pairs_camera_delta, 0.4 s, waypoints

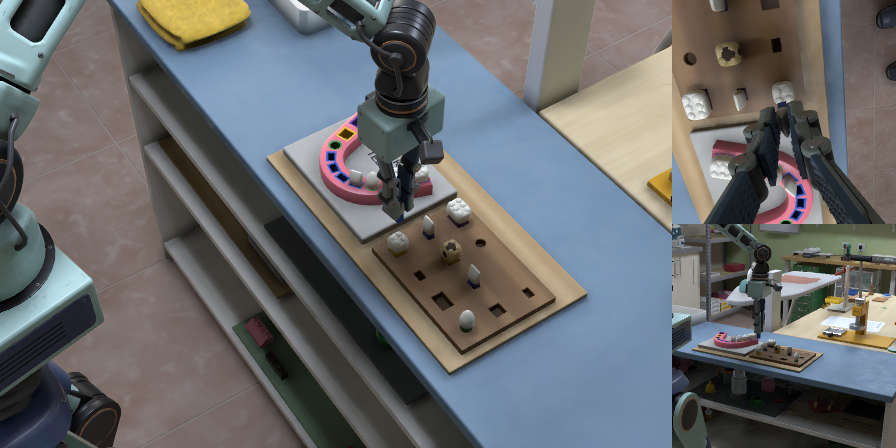R 83 -32 1497, 2 65 76, -77 49 -40, 11. Base. Camera 1239, -2 -65 -76

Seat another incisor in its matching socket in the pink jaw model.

position x=-75 y=-85 z=+80 rotation rx=-0.1 ry=-3.1 rz=-2.8 grip=-11 | base forward=+0 left=+0 turn_left=+0.0
